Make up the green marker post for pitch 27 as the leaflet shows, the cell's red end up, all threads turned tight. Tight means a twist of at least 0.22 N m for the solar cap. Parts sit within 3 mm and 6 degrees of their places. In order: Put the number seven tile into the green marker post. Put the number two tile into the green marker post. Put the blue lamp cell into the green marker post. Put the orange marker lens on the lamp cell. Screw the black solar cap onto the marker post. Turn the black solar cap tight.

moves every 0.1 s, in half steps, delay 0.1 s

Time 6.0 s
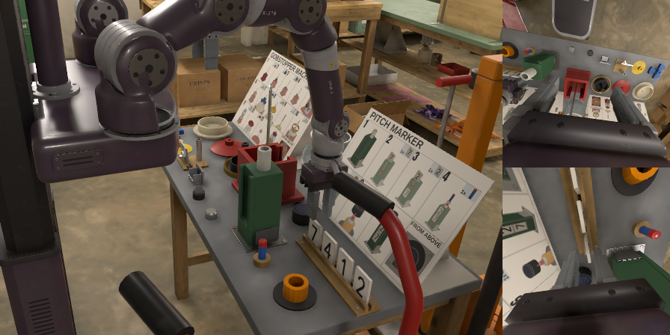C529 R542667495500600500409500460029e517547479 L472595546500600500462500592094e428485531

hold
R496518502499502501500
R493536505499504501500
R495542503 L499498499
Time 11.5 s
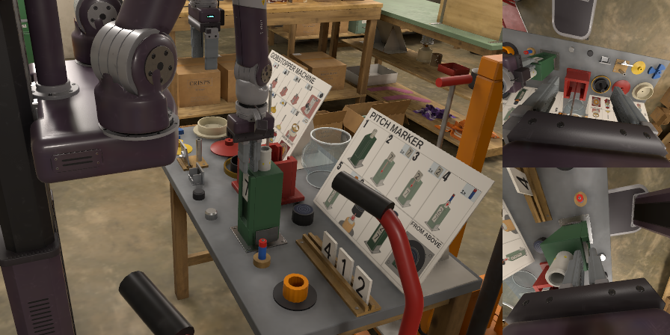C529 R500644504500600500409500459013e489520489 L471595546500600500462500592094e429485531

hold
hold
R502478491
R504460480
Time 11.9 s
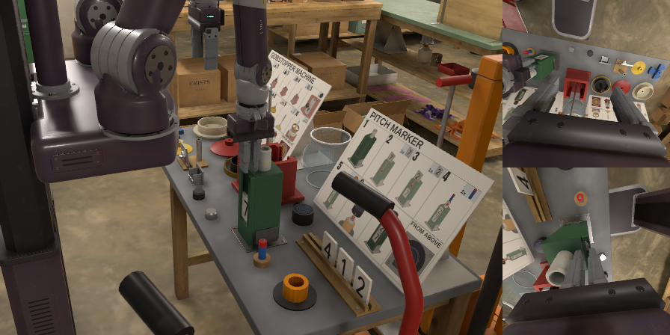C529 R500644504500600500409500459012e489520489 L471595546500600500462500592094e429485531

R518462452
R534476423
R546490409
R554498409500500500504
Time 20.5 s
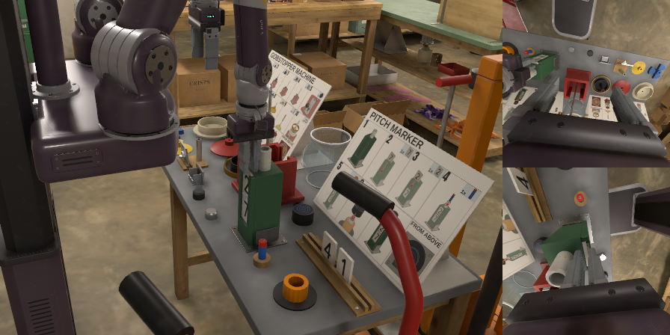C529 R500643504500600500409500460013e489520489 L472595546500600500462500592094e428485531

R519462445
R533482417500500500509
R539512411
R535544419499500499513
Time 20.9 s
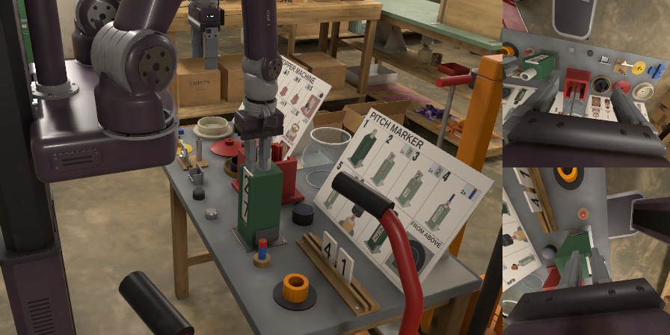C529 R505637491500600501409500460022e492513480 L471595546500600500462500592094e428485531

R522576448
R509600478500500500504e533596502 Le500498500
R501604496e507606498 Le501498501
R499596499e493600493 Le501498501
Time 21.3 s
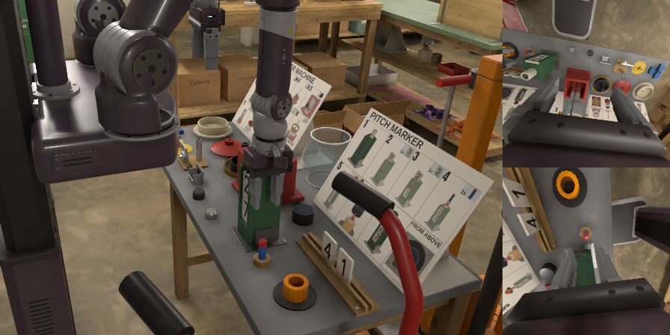C529 R510656482500600500409500459038e503527477 L472595546500600500462500592094e428485531

R499576499e493578493 Le501498501
R499554499e494556495 Le501498501
R499528499
R499508499
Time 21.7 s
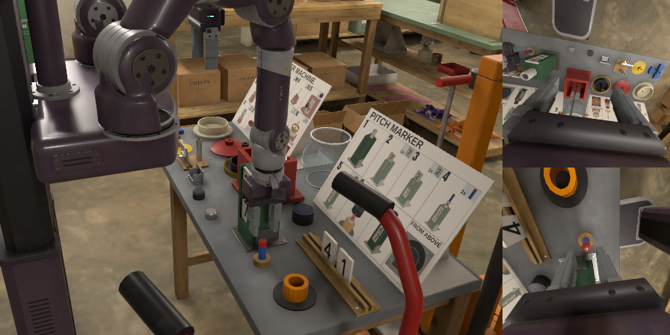C529 R510671482500600500409500459038e503544476 L472595546500600500462500592094e429485531

hold
hold
R499518499e487522491 Le501500499
R499536499e487540491 Le501500501
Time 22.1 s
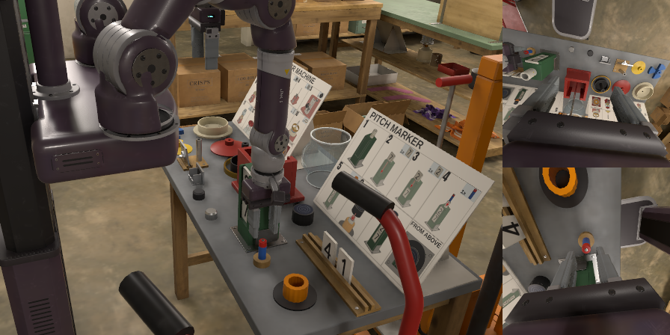C529 R510672482500600500409500460038e503545476 L472595546500600500462500592094e429485531

R500538497500500500500e496540496 Le501500499
R500534497
R499520499
hold
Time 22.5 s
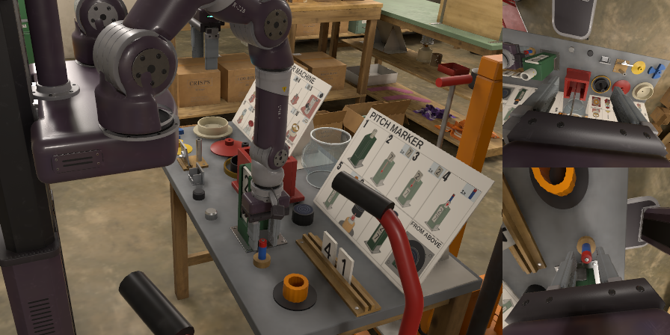C529 R510680481500600500409500460038e502554475 L472595546500600500462500592094e429485531

R499498499
hold
R499498499500500500462
hold
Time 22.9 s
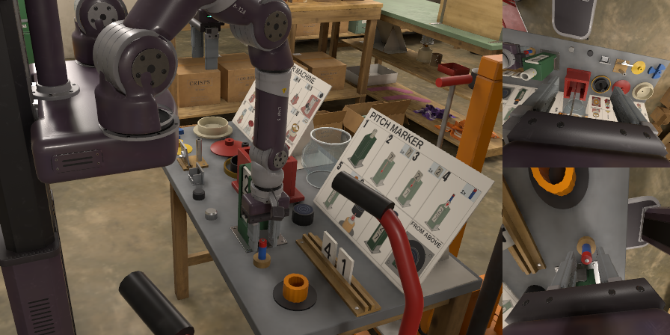C529 R510680481500600500409500460038e502554475 L472595546500600500462500592094e429485531

hold
hold
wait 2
R500474500
R500444500
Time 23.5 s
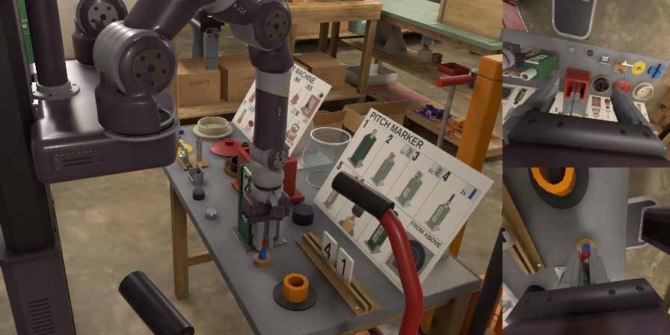C529 R510680481500600500409500460017e502554475 L472595546500600500462500592094e429485531

R500418503e494420498 Le499500501
R500400506e488406495 Le499500499
R502390507e477400487 Le499500499
R503388508
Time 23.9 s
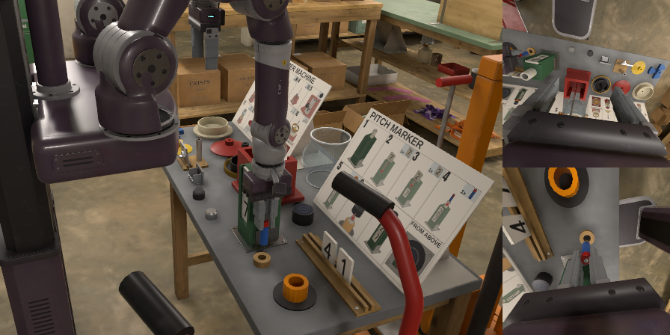C529 R510664482501600500409501460017e500538474 L472595546500600500462500592094e429485531

R502388510
R502388510
R502388510
R502390513
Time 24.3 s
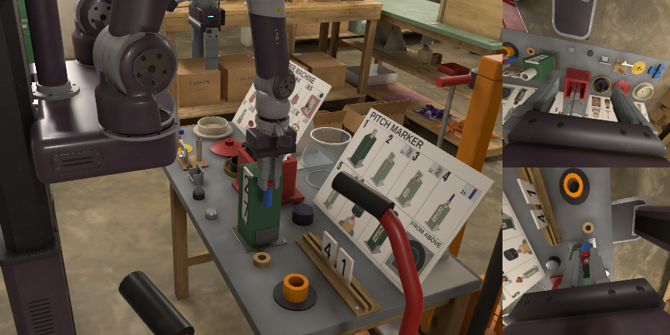C529 R511640484501600500409501460017e491517469 L472595546500600500462500592094e429485531

R500400530
R496412553
R490446577
R488478591
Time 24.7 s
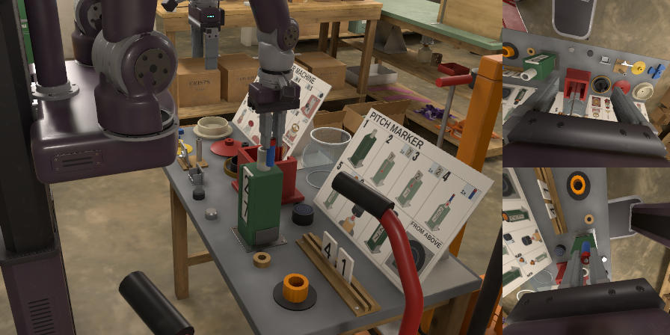C529 R511618490500600500408500460017e481504464 L472595546500600500462500592094e429485531

R489498581
R491504559
R493502529
hold
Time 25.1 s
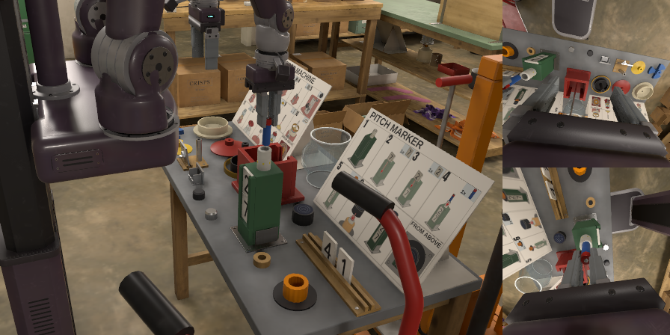C529 R509616507500600499409499460017e480506472 L472595547500600500462500592094e429485531

R499498499
hold
R499500499
R500512500
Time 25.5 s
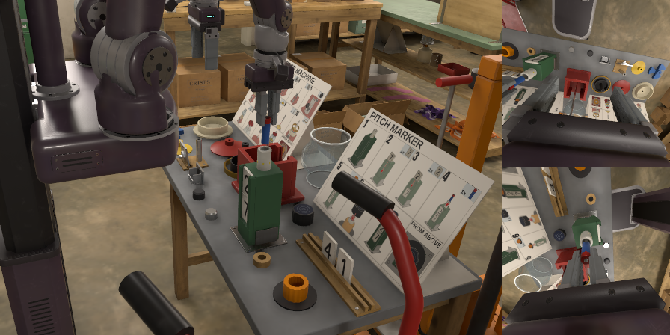C529 R509616508500600500409500460017e480507473 L472595546500600500462500592094e429485531

R499522499
R499522499
R499522499
R499530499
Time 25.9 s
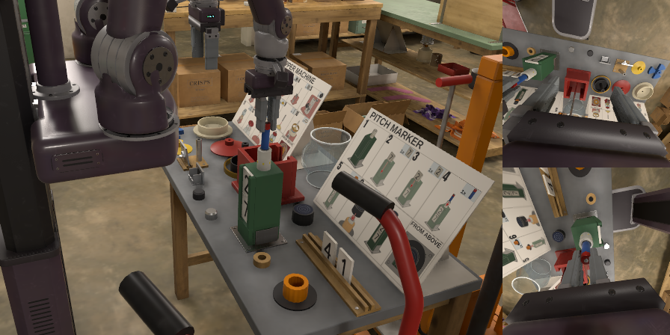C529 R509620508500600500409499460017e482509475 L472595546500600500462500592094e429485531

R499540499
R499542499
R499538499
R499522499
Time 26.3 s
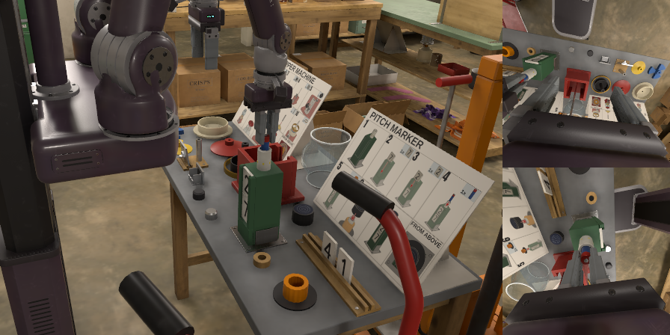C529 R509628508499600500409499460017e485514478 L472595546500600500462500592094e429485531

hold
hold
R500500497500500500515
hold
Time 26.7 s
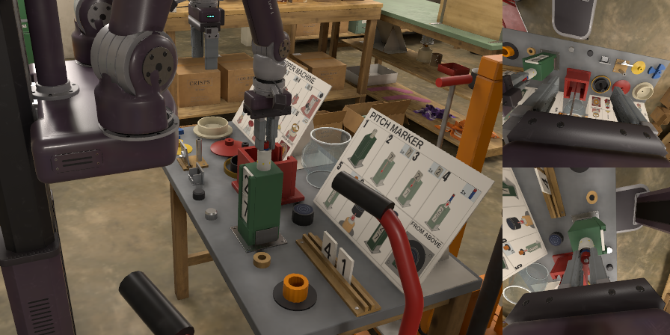C529 R509631508500600500409500460017e485516479 L471595546500600500462500592094e429485531

hold
hold
hold
hold
R501478493
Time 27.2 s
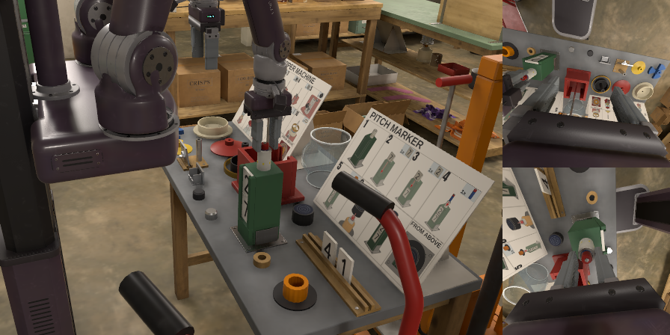C529 R509632508500600500409500460032e486516479 L472595546500600500462500592094e429485531

R507458480
R521462449
R533480420500500500503
R538498406
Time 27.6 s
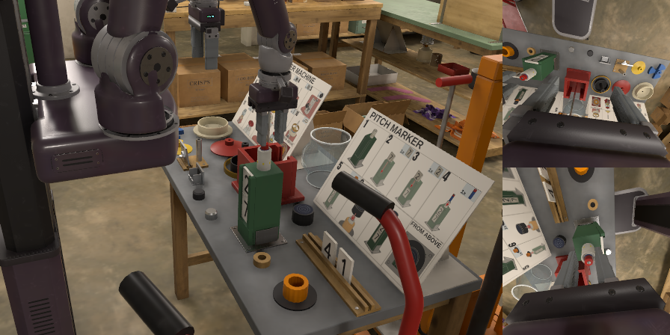C529 R512625501500600500409500460032e485511474 L471595546500600500462500592094e429485531

R537516404499498499509
R531542410
R524564422499500499509
R520576429
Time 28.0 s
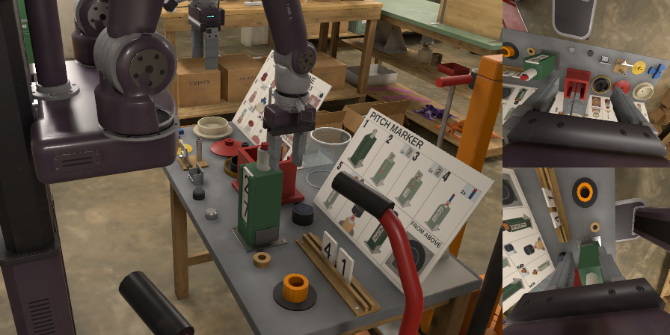C529 R520631481500600501409500459053e491511464 L472595546500600500462500592094e429485531

R517582432499500499509
R516582434
R515582435499500499507
R513586440
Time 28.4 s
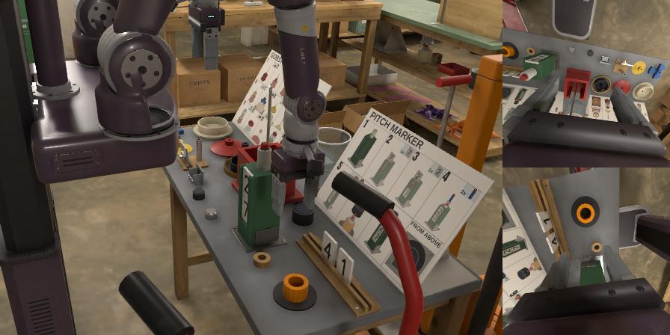C529 R524649467499600500409499459069e503524460 L472595546500600500462500592094e429485531

R512590444500500497503
R509592460500500497500
R505590473
R500574484
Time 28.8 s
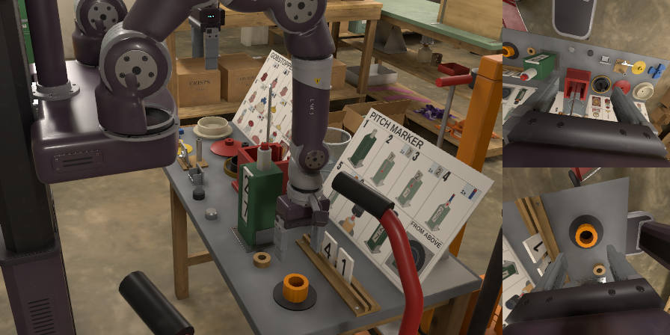C529 R527669457499600500409499459072e513541454 L472595546500600500462500592094e429485531

R497552495
R497528500
hold
hold
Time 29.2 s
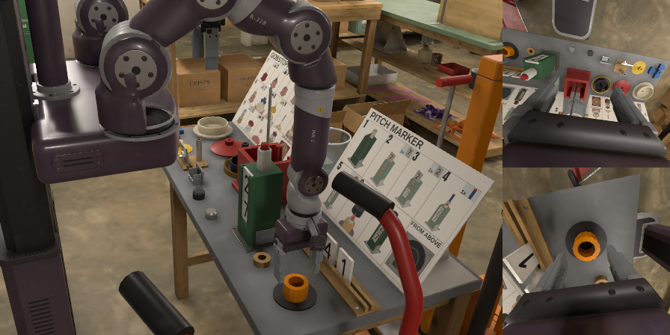C529 R527679455500600500409500459072e517553453 L472595546500600500462500592094e429485531

hold
R500514497
R500528497
R499536499
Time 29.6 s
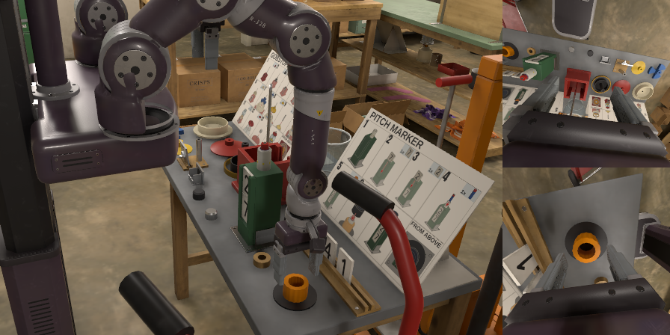C529 R527681455500600500409500459072e517554453 L472595546500600500462500592094e429485531

R499538499
R497534497
R497526497
R499514499
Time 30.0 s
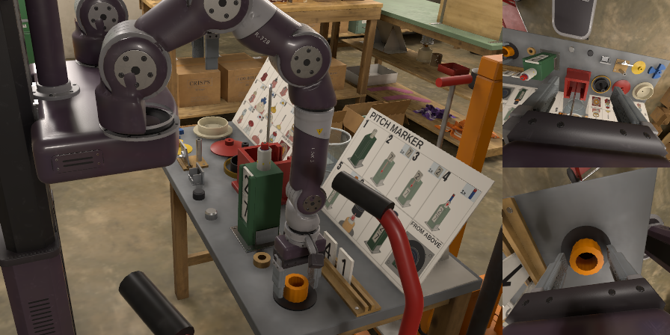C529 R527689455500600500409500459072e518562453 L472595546500600500462500592094e429485531

hold
hold
hold
hold
R499498499500500500460
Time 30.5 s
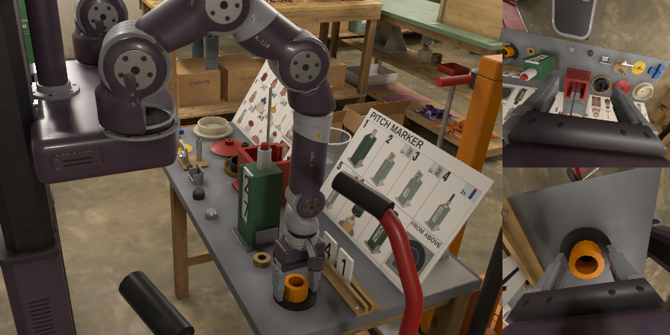C529 R527690455500600500409500459072e517564453 L472595546500600500462500592094e429485531

R499498499500500500460
R497498500500500500460
R497498500500500500490
R499498499500500500490
R500498500500500500490
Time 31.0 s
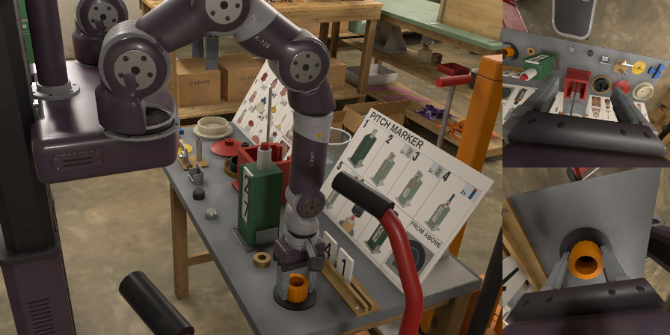C529 R527690455500600500409500459051e517564453 L472595546500600500462500592094e429485531

hold
hold
hold
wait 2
R499474499
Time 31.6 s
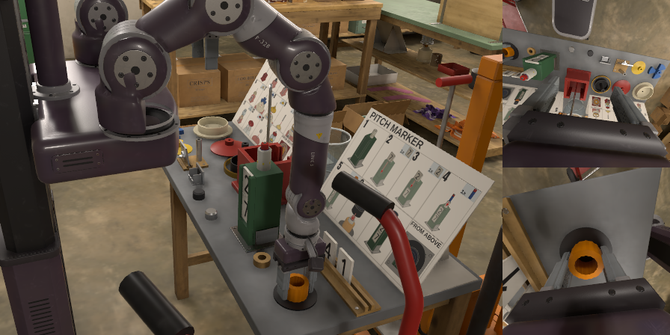C529 R527690455500600500409500459051e518564453 L472595546500600500462500592094e429485531

R499446501
R496420507
R492406515e476412508 Le500500500
R490398526
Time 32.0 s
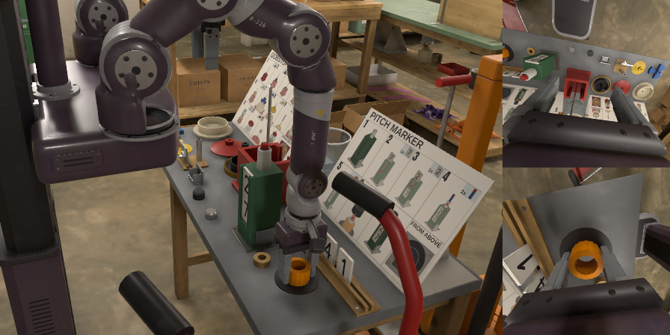C529 R527677456501600500409501459051e516554453 L472595546500600500462500592094e429485531

R488398535
R485398538
R485398538
R488396538
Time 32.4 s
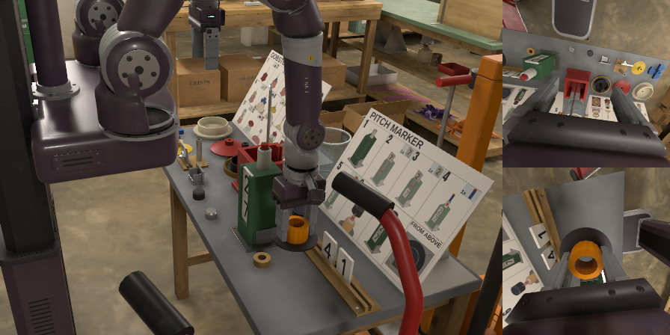C529 R525655463501600500409501459051e508534457 L472595546500600500462500592094e429485531

R487398539
R485398541
R484402545
R478416558
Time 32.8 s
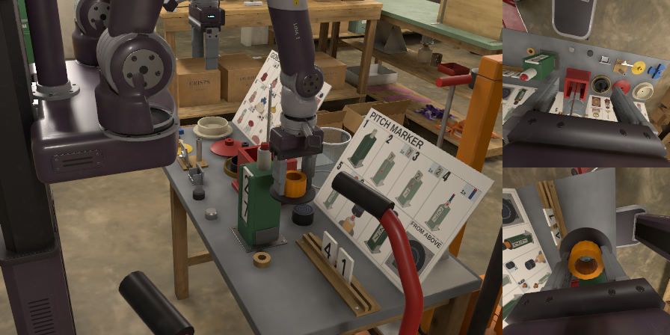C529 R522633472501600500409501459051e496515459 L472595546500600500462500592094e429485531

R472432574
R467456588
R465480597
R463498596501500501500
